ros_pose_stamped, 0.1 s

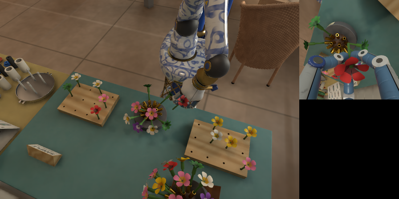R 431 88 226, -2 -34 -94, 100 7 -4, 8, tips 0 -10 145, 11 5 146, -12 6 145. Base. Camera 899 139 867, -55 -22 -81, -36 93 -1
pose: {position: {x: 0.4308, y: 0.0882, z: 0.2256}, orientation: {x: 0.668, y: 0.725, z: -0.131, w: 0.110}}
gripper: {position: 0.0076}
thumb: {thumb_x: 0.0000, thumb_y: -0.0096, thumb_z: 0.1446}
index: {index_x: 0.0108, index_y: 0.0052, index_z: 0.1458}
middle: {middle_x: -0.0124, middle_y: 0.0060, middle_z: 0.1455}
base: {forward: 0.0000, left: 0.0000, turn_left: 0.000}

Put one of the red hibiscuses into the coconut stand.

pose: {position: {x: 0.4234, y: 0.0477, z: 0.2064}, orientation: {x: 0.655, y: 0.719, z: -0.181, w: 0.145}}
gripper: {position: 0.0000}
thumb: {thumb_x: 0.0000, thumb_y: -0.0066, thumb_z: 0.1435}
index: {index_x: -0.0022, index_y: 0.0021, index_z: 0.1398}
middle: {middle_x: 0.0005, middle_y: 0.0040, middle_z: 0.1395}
base: {forward: 0.0000, left: 0.0001, turn_left: 0.000}
